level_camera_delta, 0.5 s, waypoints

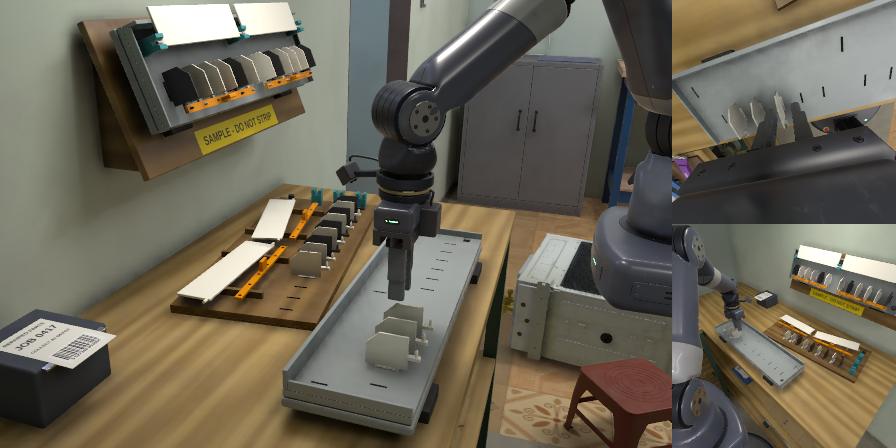R 89 358 752, 1 100 0, 33 0 94, 23. Base. Camera 467, 1 34 94, 100 -2 0

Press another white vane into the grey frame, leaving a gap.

R399486676500488500500 B500500500
